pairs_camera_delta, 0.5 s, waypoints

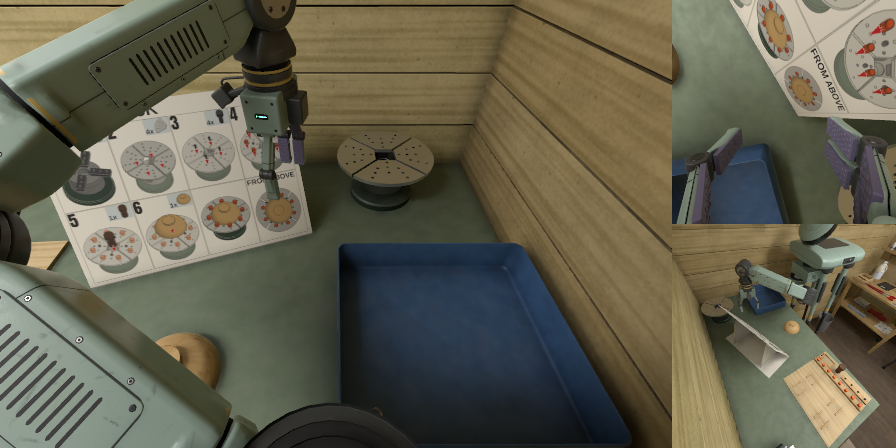R -88 -84 511, 0 70 71, 20 -70 69, 89. Base. Head -2 45. Camera 1331, 0 -71 -71

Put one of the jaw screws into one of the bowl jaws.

position x=-119 y=+61 z=-75 rotation rx=-0.4 ry=+5.0 rz=+5.5 grip=-1 | base forward=+0 left=+0 turn_left=+0.0 | head pan=-0.1 tilt=+0.1
